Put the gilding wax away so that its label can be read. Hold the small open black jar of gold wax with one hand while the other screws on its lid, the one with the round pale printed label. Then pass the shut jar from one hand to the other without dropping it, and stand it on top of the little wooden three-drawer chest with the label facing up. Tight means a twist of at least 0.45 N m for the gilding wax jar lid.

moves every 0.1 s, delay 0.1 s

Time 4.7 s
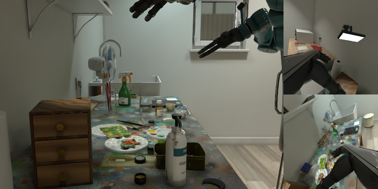C510 R566496506417539461476538589096t515488623i521606624m504606625e652489557 L501475429423560522531504595096t515512623i521394624m504394625e548432374

hold
R500497500 L500497500e504494500
R501489499e500497497 L501489499e511482501
R501480499e501492495 L502480499e516471501
R501475499e502487494 L502474499e516467502
R500474500e503483494 L500474499e514468502
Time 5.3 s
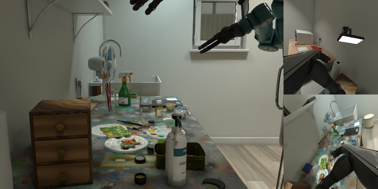C510 R566490505417539461476538589096t515488623i521606624m504606625e652487556 L502469429423559522531504595096t515512623i521394624m504394625e552425375

R499477500e504484495 L499478500500500500500e511470503
R499483501e505486495 L499483501e508472505
R499490501e505492496 L499490502e505476507
Re503499498 Le503487505
R500501501
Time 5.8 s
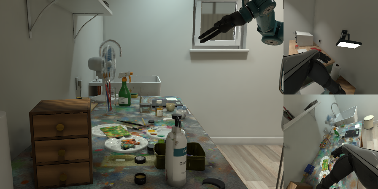C510 R566481505417539461476538589096t515488623i521606624m504606625e654480553 L501459429423559522531504595096t515512623i521394624m504394625e557410377

hold
R500499500
hold
hold
Ri499500500m500493500
Ri497500500m500467494
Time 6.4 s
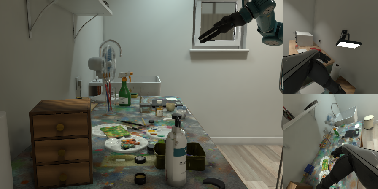C510 R566481506417539461476538589096t515488623i521606624m504606625e654480553 L501460429423559522531504595096t515512623i521394624m504394625e557409378

Ri495500500m501445473
Ri495500500m502450457
Rm502472461
hold
Rm500498492
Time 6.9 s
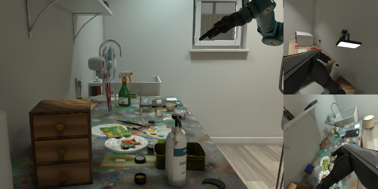C510 R566481506417539461476538589073t515488623i516605624m506545585e654480553 L501460429423559522531504595096t515512623i521394624m504394625e557409378

Rm500500494
hold
hold
hold
hold
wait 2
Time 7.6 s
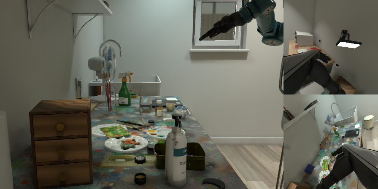C510 R566481506417539461476538589072t515488623i515605624m506544574e654480553 L501460429423559522531504595096t515512623i522395624m504394625e557409378

Li501500500
Li502500500m501500500
Li502500500m502500500
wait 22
L500502500500500499500
L501505499500500497500
L502510498501500494500e500501498
L503514498503499491500e501501497
L505518498504499488500e500502496
